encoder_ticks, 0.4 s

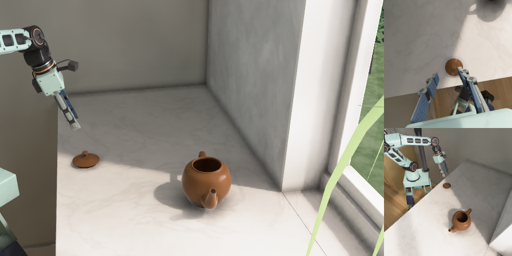R joints 33 36 126 127 -46 66 64, 187 336 151, 20 28 -94, 74 -67 -4, 58. Torso joints 297. Camera 1169 -593 809, -45 76 -46, 85 52 2
2419,2459,3479,3493,1520,2799,2772,58,297

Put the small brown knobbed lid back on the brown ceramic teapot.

2455,2528,3449,3620,1393,2700,2699,50,297
